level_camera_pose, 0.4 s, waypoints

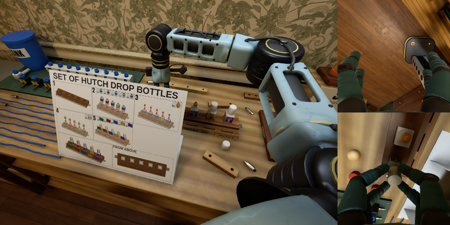R -27 411 473, 0 100 0, 4 0 -100, 13, tips 19 -15 131, 19 15 131, -19 15 131, -19 -15 131. L -487 278 -46, 0 100 0, 86 0 51, 112, tips 19 66 131, 19 -66 131, -19 -66 131, -19 66 131. Base. Head -30 48. Camera 519, 0 74 67, 100 0 0
R493603368500600500504500400013t500500500i500500500m500500500r500500500 L378569239500600500586500551112t500500500i500500500m500500500r500500500 B500500500 E500500

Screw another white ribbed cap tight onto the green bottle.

R493603368500600499580500440000t500507500i500492500m500492500r500506500
